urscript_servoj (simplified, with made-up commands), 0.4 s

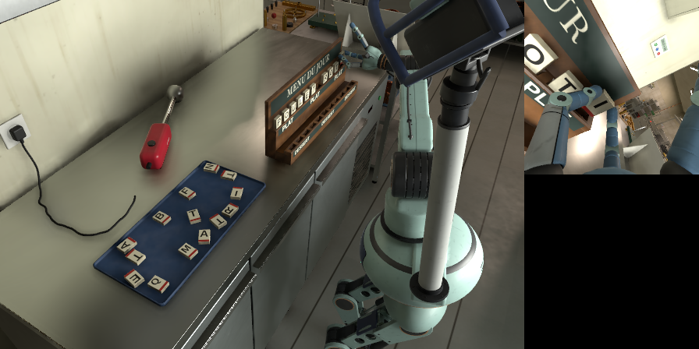R joints 85 69 52 107 76 -60, 263 -746 183, 96 -27 -1, -24 -85 48, 92, tips 0 -25 147, 98 57 127, -21 13 147. Torso joints 268. Base. Camera 97 905 971, 22 -71 -66, -96 -29 -1
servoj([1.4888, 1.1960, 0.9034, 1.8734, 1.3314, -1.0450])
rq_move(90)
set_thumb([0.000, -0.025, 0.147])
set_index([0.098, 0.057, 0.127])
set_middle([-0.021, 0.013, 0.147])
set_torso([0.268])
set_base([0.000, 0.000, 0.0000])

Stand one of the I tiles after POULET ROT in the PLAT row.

servoj([1.4847, 1.2110, 0.9030, 1.8904, 1.3394, -1.0873])
rq_move(117)
set_thumb([0.000, -0.019, 0.145])
set_index([0.097, 0.056, 0.126])
set_middle([-0.015, 0.005, 0.144])
set_base([0.000, 0.000, 0.0001])
